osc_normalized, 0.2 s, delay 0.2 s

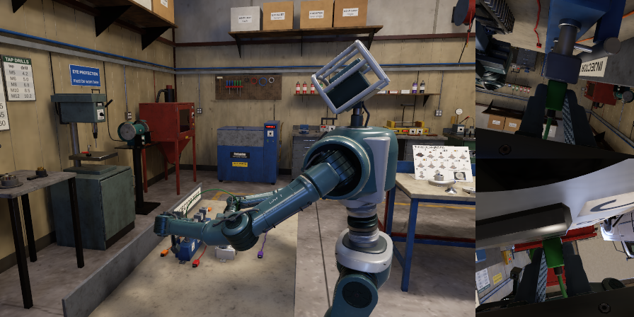R 480 103 69, -27 88 -39, -95 -30 -2, 19. L 603 189 144, 27 -89 -36, 96 29 1, 19. Base. Camera -111 1092 628, 46 -86 -20, -88 -47 0

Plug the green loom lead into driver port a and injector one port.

[0.000, 0.001, 0.012, 0.000, 0.000, 0.000, 0.99, 0.001, -0.001, 0.012, 0.000, 0.000, 0.000, 0.99, 0.000, 0.000, 0.000]
